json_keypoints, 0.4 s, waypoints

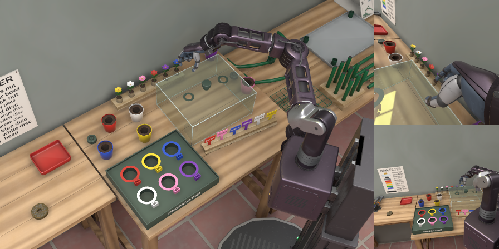R 540 -385 164, 7 29 -95, 98 -19 2, 28, tips 13 12 105, 13 68 105, 5 37 63, -8 33 55, -18 33 50. Base. Camera 173 850 1511, 17 -58 -80, -95 -32 3
{"arm": {"points": [531.2, -419.3, 278.8, 516.7, -380.1, 163.8, 563.4, -389.3, 164.6], "thumb": [12.7, 12.1, 104.7], "index": [13.0, 68.0, 105.2], "middle": [5.2, 36.7, 62.6], "ring": [-8.0, 33.3, 55.1], "little": [-17.9, 32.9, 50.0]}, "base": [0.0, 0.0, 0.000]}

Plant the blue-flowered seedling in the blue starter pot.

{"arm": {"points": [573.4, -525.0, 226.8, 578.1, -465.7, 120.4, 617.0, -484.4, 120.4], "thumb": [12.7, 14.1, 104.7], "index": [12.9, 61.9, 105.2], "middle": [5.3, 36.9, 62.9], "little": [-17.3, 33.0, 49.6]}, "base": [-0.1, -0.1, 0.000]}
